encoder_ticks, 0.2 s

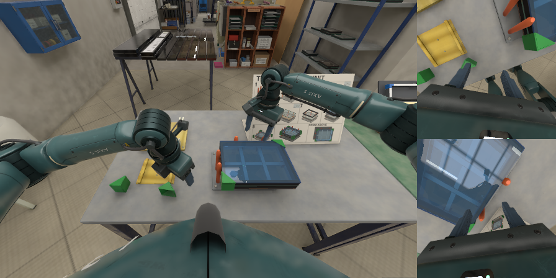R joints 84 35 -84 81 -93 91 -89, 532 -183 162, -2 3 -100, 70 71 1, 68. L joints 65 36 -72 128 -111 98 50, 354 84 153, 13 -10 -99, -59 -81 0, 68. Torso joints 467. Base. Head 0 45. Camera 111 0 548, 71 0 -71, 0 -100 0
3000,2448,1090,2974,987,3082,1032,68,2791,2454,1232,3499,782,3167,2612,68,467,0,0,2048,2047,2559

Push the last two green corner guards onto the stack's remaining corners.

2999,2432,1088,2989,990,3087,1046,68,2766,2520,1244,3508,774,3154,2666,78,468,0,0,2048,2047,2559
